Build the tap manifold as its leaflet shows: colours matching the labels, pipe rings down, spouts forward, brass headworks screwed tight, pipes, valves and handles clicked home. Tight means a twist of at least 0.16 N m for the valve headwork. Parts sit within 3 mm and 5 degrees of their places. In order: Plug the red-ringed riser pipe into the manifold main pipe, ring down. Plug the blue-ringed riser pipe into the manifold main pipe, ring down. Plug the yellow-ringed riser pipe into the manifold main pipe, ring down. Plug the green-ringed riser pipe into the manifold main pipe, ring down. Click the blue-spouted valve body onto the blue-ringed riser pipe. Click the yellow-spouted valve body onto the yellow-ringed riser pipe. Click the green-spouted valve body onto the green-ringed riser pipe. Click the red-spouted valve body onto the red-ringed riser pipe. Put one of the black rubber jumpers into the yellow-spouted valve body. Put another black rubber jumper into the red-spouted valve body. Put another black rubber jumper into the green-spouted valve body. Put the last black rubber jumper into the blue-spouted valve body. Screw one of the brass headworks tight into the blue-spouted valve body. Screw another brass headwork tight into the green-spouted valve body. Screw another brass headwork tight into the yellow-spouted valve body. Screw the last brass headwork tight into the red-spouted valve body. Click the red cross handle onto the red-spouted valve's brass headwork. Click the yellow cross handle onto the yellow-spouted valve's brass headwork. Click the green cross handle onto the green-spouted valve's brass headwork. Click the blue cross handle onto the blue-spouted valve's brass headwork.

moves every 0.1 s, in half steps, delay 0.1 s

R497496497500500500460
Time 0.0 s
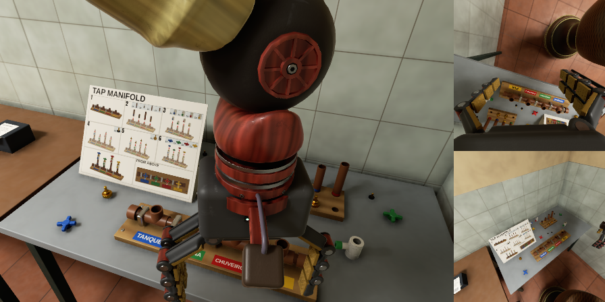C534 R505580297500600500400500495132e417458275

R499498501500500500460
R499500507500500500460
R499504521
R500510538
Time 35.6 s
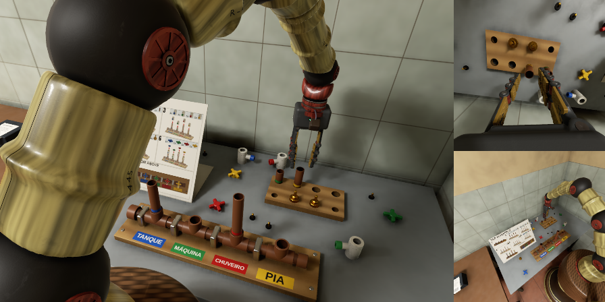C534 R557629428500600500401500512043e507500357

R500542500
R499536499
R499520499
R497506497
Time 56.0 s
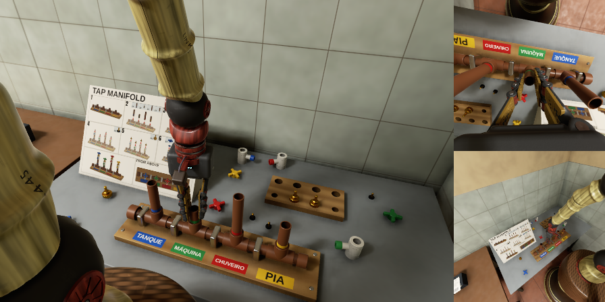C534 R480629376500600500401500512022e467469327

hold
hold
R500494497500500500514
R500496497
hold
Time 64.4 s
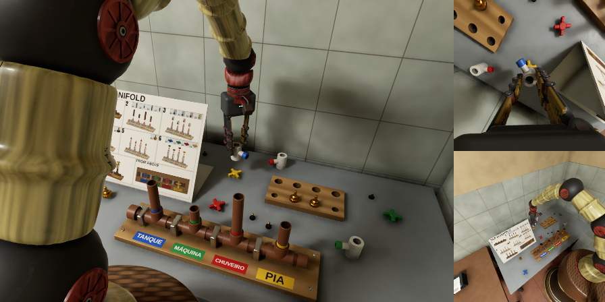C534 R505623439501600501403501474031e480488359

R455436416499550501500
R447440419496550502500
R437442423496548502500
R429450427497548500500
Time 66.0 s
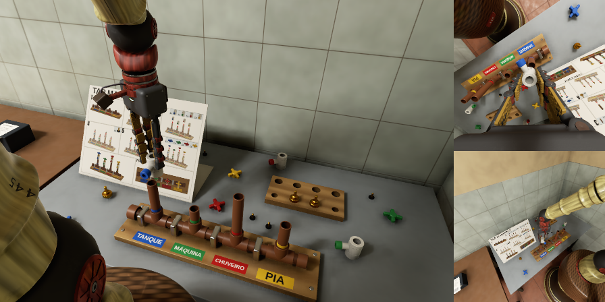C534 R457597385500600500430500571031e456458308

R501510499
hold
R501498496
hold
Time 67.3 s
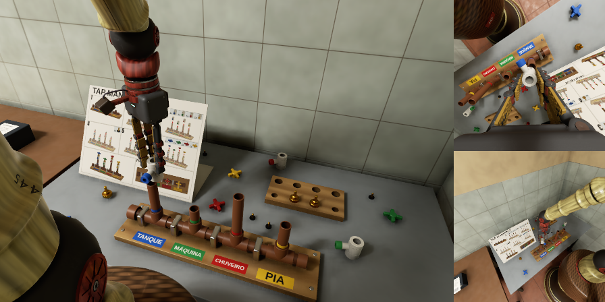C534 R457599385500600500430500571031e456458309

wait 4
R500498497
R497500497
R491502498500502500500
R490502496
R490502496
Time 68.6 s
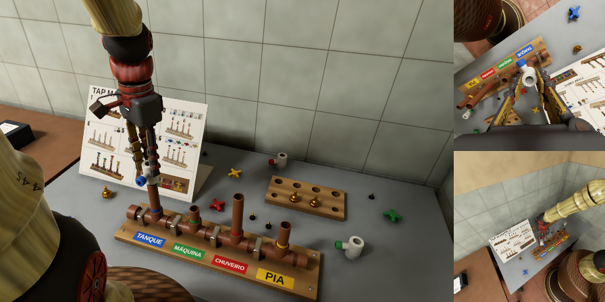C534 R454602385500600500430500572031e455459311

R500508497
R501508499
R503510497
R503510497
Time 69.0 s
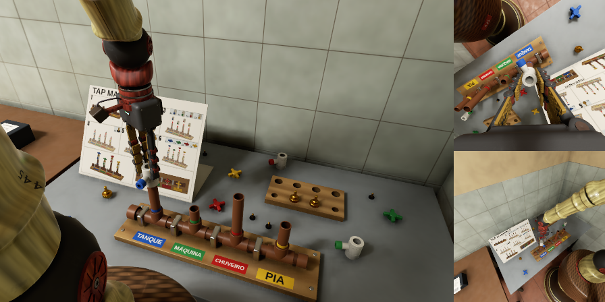C534 R454604385500600500430500572031e455459312

R501510499
R501508499
R501508499
R501508499
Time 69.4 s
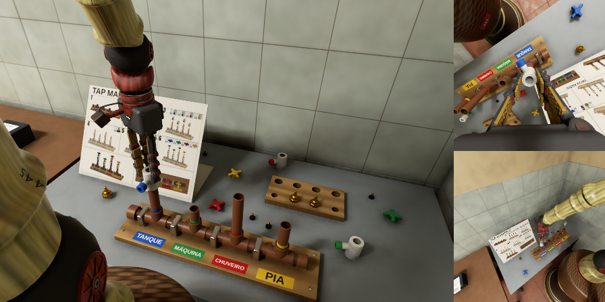C534 R454607385500600500430500572031e455460314

R501510499
R503510497
R503514497
R501518499
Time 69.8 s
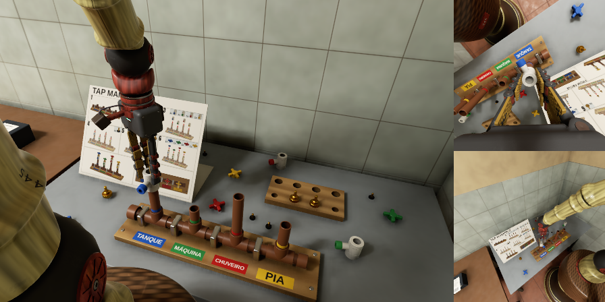C534 R454607385500600500430500572031e455461315

hold
hold
R501516499
hold
R501514499
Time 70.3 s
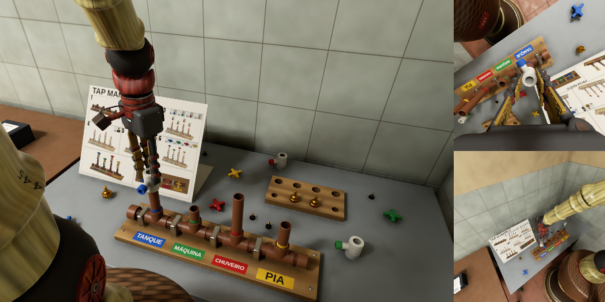C534 R454607385500600500430500572031e455461316

R501504499
R501496499
R501494499
hold
hold
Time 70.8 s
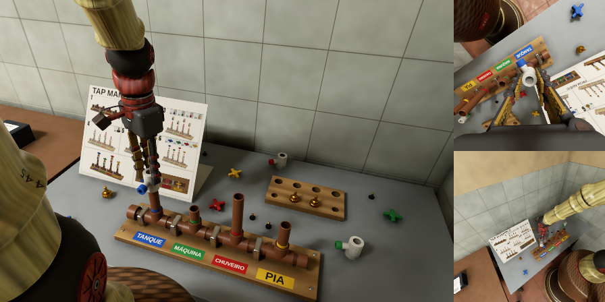C534 R454607385500600500430500572031e455461315

R501496499500500500515
R501498499
hold
hold
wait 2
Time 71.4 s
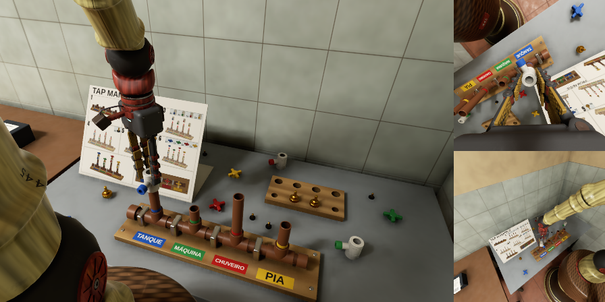C534 R454608385500600500430500572039e455461315

hold
hold
hold
hold
R501492499
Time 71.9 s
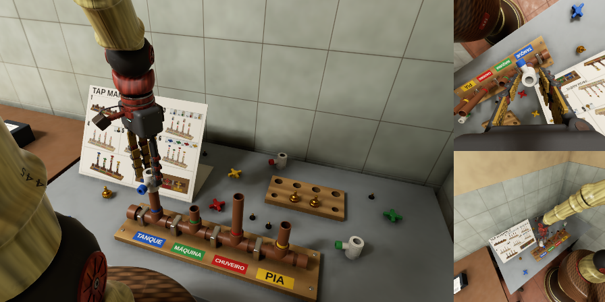C534 R454608385500600500430500572046e455461315

R501484499
R501468499
R501454501500500500506
R497440521500502500500
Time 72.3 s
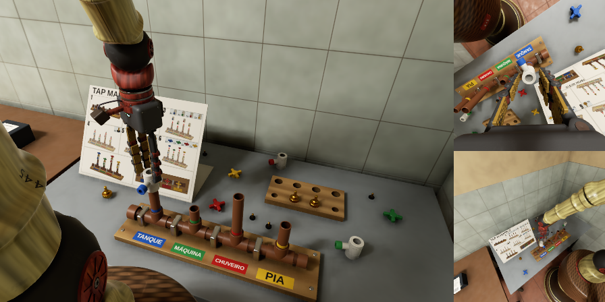C534 R454602385500600500430500572046e455459311

R491434549500506500500
R486440577500512500500
R484452594500516500500
R482462603500520500500
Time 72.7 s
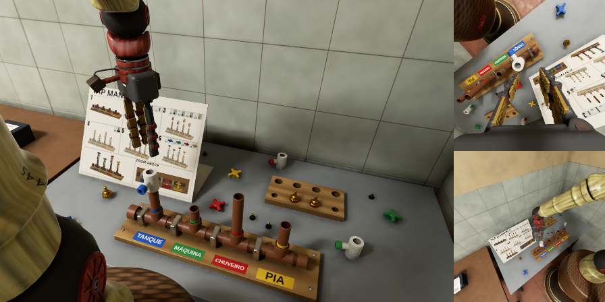C534 R451590399500600500436500577052e455458316

R480466604500522500500
R480468604500522500500
R480470604501522501500
R479474606501524501500
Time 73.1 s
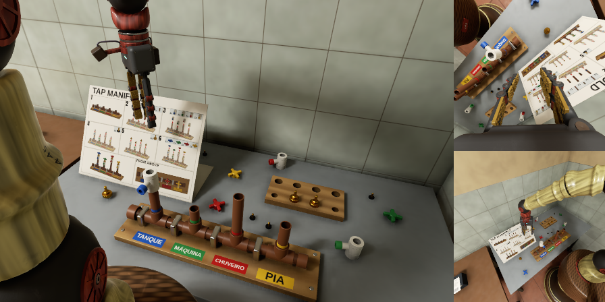C534 R446584422500600499449501586052e453463331

R480476607503524500500
R480480607503522500500
R480480607503522500500
R480486607501522501500
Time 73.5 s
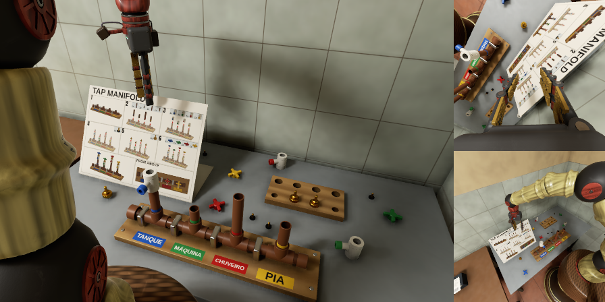C534 R442580444500600499464501593052e450471348

R480490607503522500500
R480496607503522500500
R480498604503522500500
R481504594501520501500
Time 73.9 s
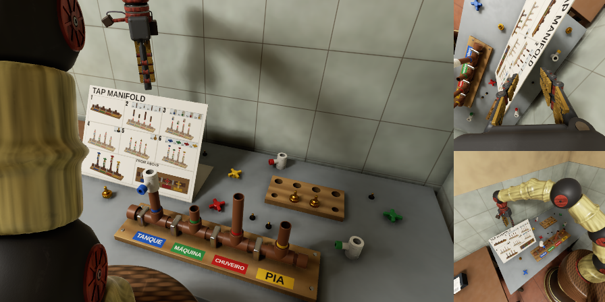C534 R437579467501600499479501598052e448485365

R485510581504518501500
R491532560504518501500
R495556541503518500500
R494580530501518501500
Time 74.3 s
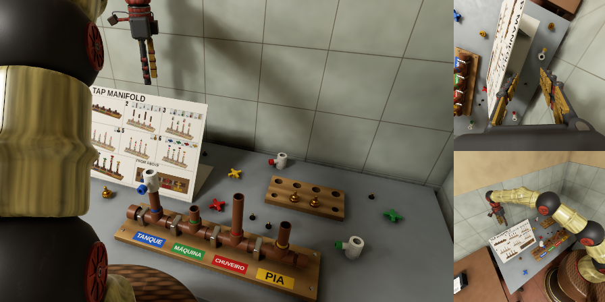C534 R434586481500600499493501600052e446499378

R494592530503518500500
R497600530503520500500
R496604531503522500500
R496606528501522501500
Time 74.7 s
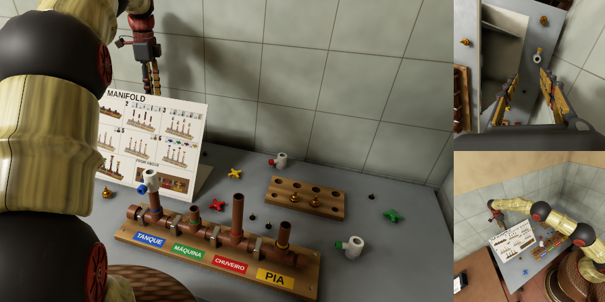C534 R433606488500600499507501600052e445514386

R496606528501520501500
R497600527503514500500
R497590521503508500500
R499570513
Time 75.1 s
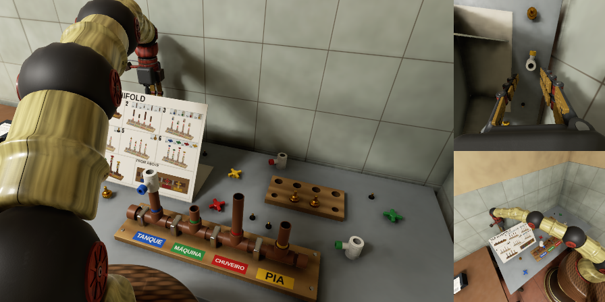C534 R432628495500600499518501598052e444533392

R502552504
R501530499
R501514496
hold
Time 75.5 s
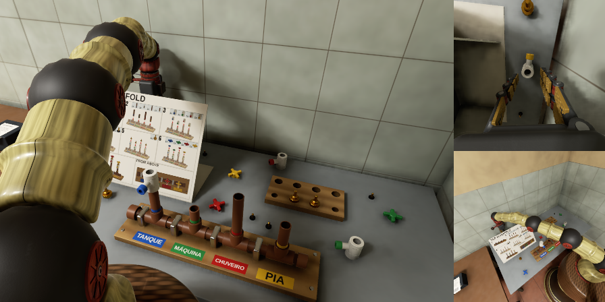C534 R431636496500600500518500598052e443540394

hold
hold
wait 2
R504496493
R504494490
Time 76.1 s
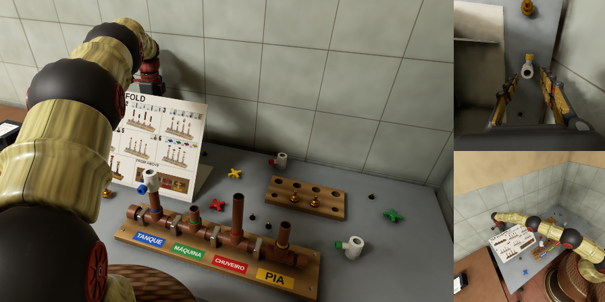C534 R431636496500600500518500598052e443539394

hold
hold
hold
hold
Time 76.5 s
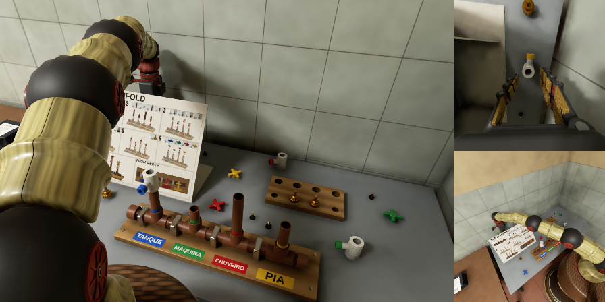C534 R432636495500600500518500598052e443538393

R500504494
R497514494500500500493
R495530493
R497540494
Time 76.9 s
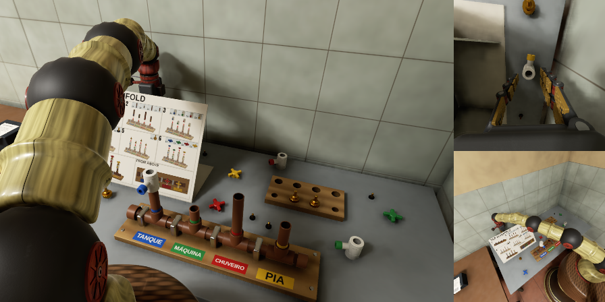C534 R431639495500600500518500598052e443541394

R500534494
R501522493
R503504494
hold
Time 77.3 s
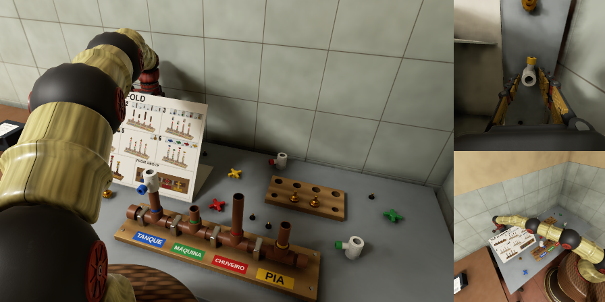C534 R430645495500600500518500598045e443544394

hold
R501496496500500500460
R501498496500500500460
R503496494501500501460
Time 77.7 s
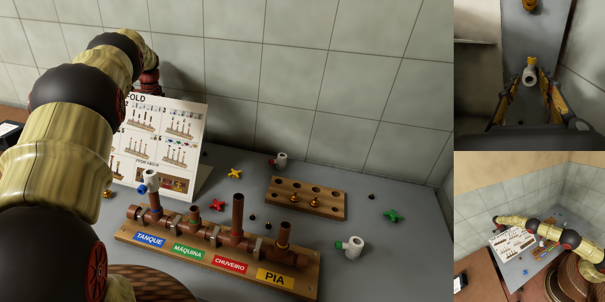C534 R430645495500600500518500598045e443545394

hold
R504494496500500500460
hold
hold
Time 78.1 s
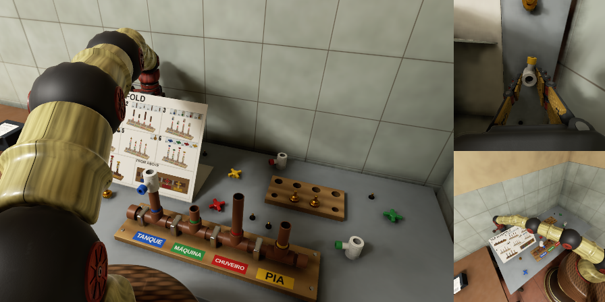C534 R430645495500600500518500598032e443544394

hold
hold
hold
hold
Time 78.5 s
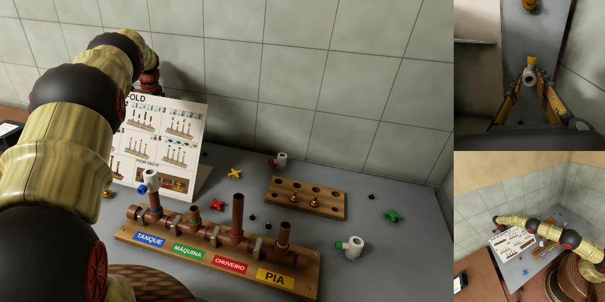C534 R430645495500600500518500598031e443544394

hold
R501492496
R503484494
R514468491
R528452485501498501500
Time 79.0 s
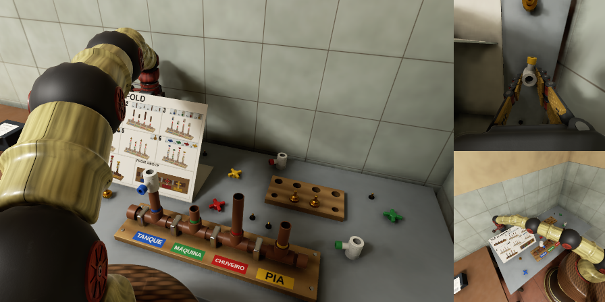C534 R431643494500600500518500598031e443542394

R553444478501494501500
R575446469500488500500
R590450464497480500500
R597454462497472500500
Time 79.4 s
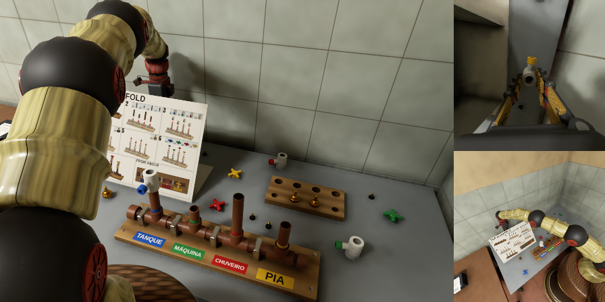C534 R445633489500600500510500600031e450526390

R602458460500468500500
R603460459500468500500
R600460459499468499500
R600460459499468499500
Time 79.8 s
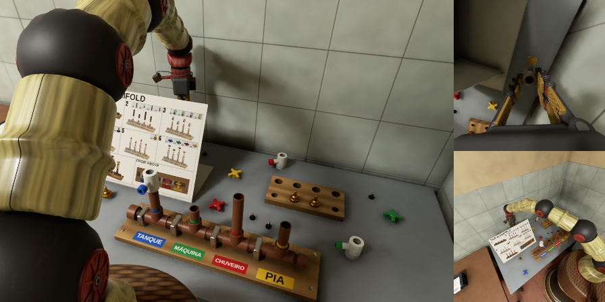C534 R466625481500600501487499599031e461513384

R597462453499468499500
R595462446499468499500
R589464435499466499500
R585464429500466500500
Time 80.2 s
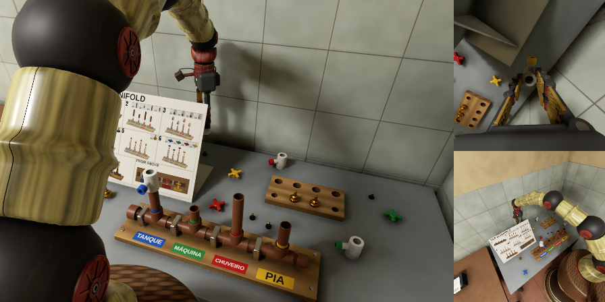C534 R485618471500600501464499593031e471502376

R574470419500468500500
R567470412499468499500
R557474406497468500500
R550476402497468500500
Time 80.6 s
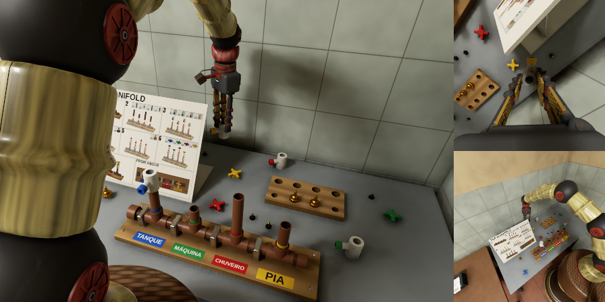C534 R500613454500600501443499582031e477490364

R541480396499468499500
R537480392499468499500
R532480391499468499500
R532482391497468500500
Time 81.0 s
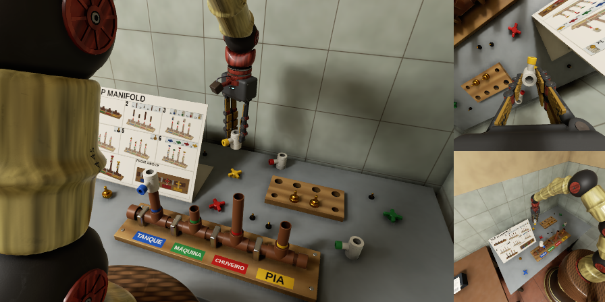C534 R508609432500600501426499567031e480479350

R531484390497466500500
R532482391497466500500
R532482391499468499500
R532482394499468499500
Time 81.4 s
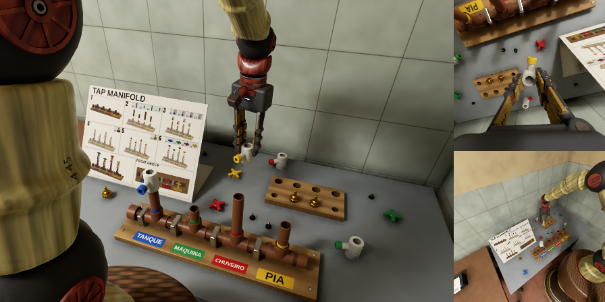C534 R516607410500600501412499547031e480471335

R532482391499468499500
R532482391497468500500
R532482391497468500500
R532484394499470499500
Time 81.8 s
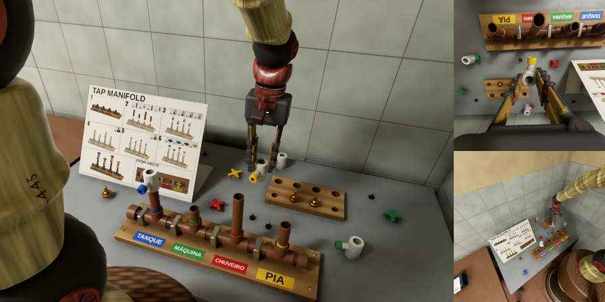C534 R523604387499600501403499525031e480465321

R531484395499476499500
R530488400497482497500
R527492411496490499500
R522498428497496500500
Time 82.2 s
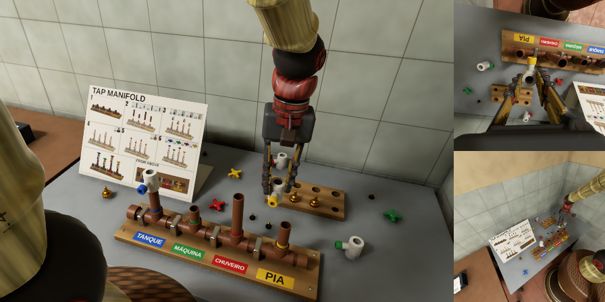C534 R529602367500600501401500512031e478461310

R514508456
R505518480
R500516494
R499508499
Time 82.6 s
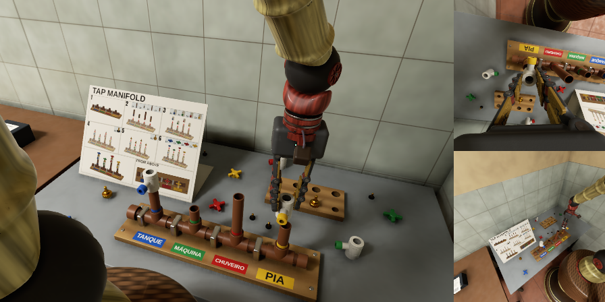C534 R531605362500600500401500511031e480462309

hold
hold
hold
hold
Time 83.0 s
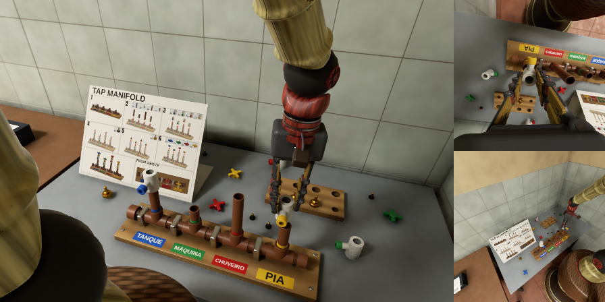C534 R531605361500600500401500511031e480462309

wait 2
R496498499
R494498500
hold
R497496500
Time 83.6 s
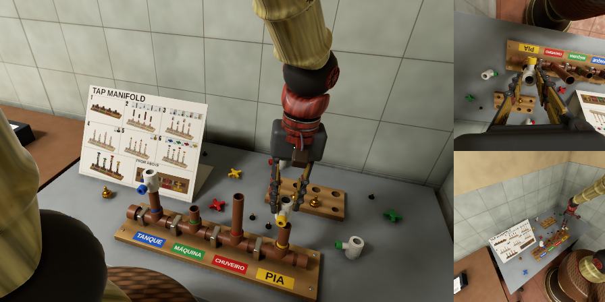C534 R531606362500600500401500512031e480462309

hold
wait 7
R500498494
R502500491
R505502488
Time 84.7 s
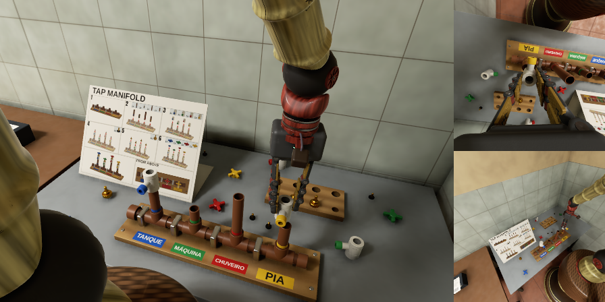C534 R531606361500600500401500512031e480462309

R505502488
R505502488
R504504490
R502504491
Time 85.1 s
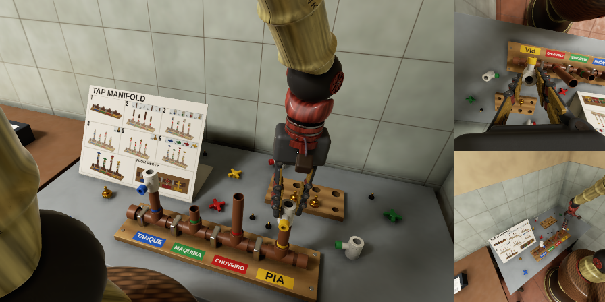C534 R532607359500600500401500512031e481462309

R501506496
R499508499
R497508497
R497508497
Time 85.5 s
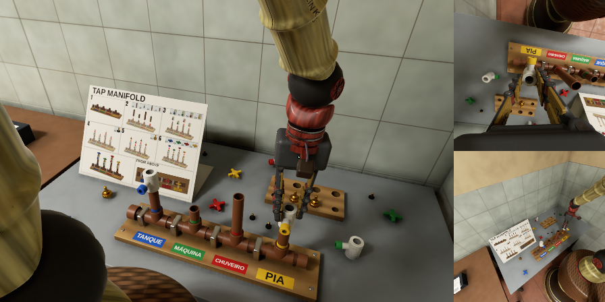C534 R533610359500600500401500512031e482463310

R497508497
R499508499
R499508499
R499508499
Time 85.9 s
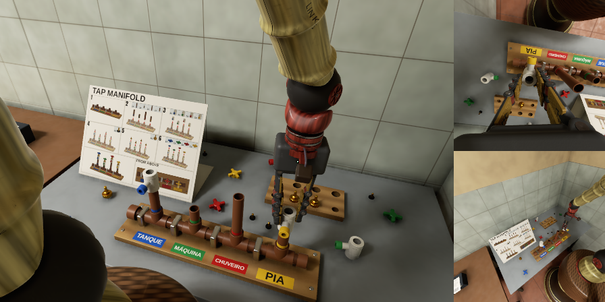C534 R533612359500600500401500512031e483464311

R497510497
R497510497
R497508497
R497514497
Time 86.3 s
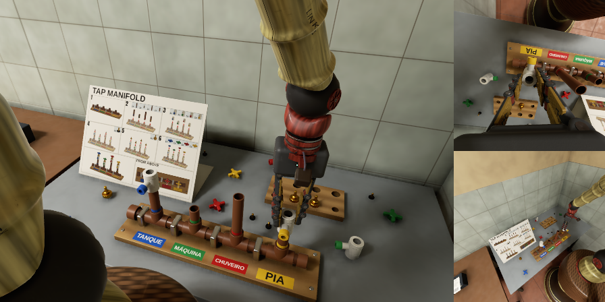C534 R533613359500600500401500512031e484465312

R497518497
hold
R497518497
hold
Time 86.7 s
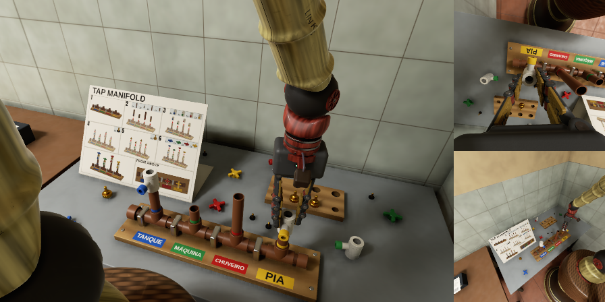C534 R533614359501600500401501512031e484465313

hold
R499506499
R499496499
R499494499
hold
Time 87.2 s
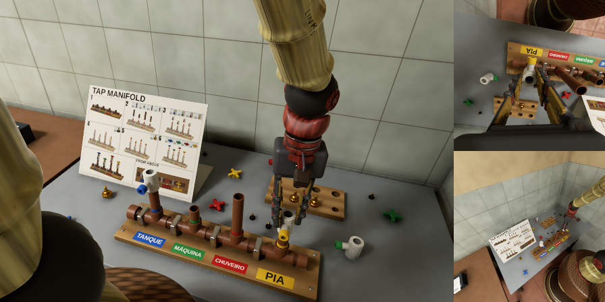C534 R533614359501600500401501512031e484465312

hold
R499494499500500500514
R499496499
hold
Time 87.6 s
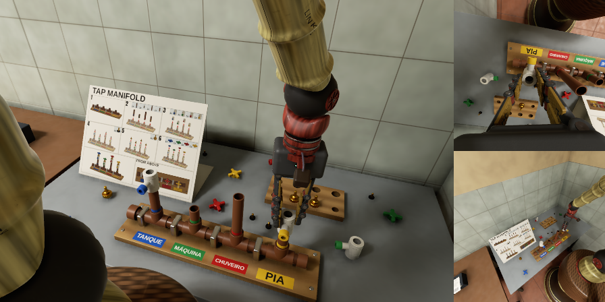C534 R533614359501600500401501512031e484465312

hold
hold
hold
R497498497
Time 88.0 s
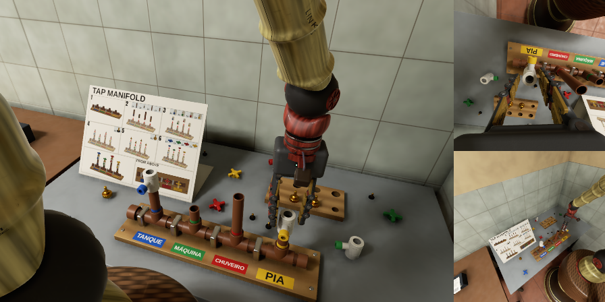C534 R533613359500600500401500512045e484465312

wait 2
R497492497
R497484497
R499470499
R501458499500502500506
